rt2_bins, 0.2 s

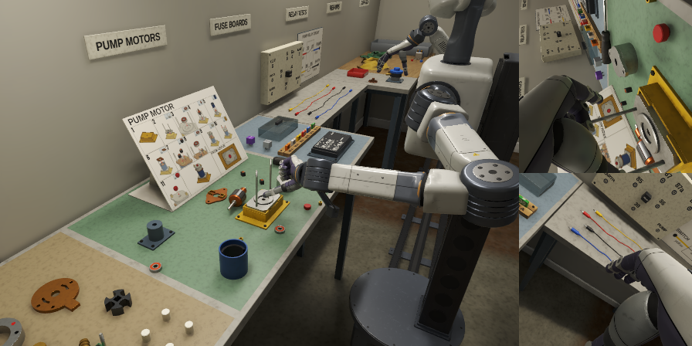R 305 -470 256, 0 0 -100, 100 0 0, 96, tips 15 -12 123, 21 106 124, 4 106 125, -13 107 122, -28 104 102. L 399 443 104, 84 4 -55, -5 100 0, 71, tips 15 13 123, 16 -103 125, 6 -44 74, -10 -40 66, -22 -39 60. Camera 5 1210 608, 44 -76 -48, -86 -51 0

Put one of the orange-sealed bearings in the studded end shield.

0 128 128 128 128 128 128 0 128 128 128 128 128 128 128 128 128 128 128 128 128 128 128 126 128 129 128 128 128 66 128 128 128 128 128 128 128 128 128 128 128 128 128 128 128
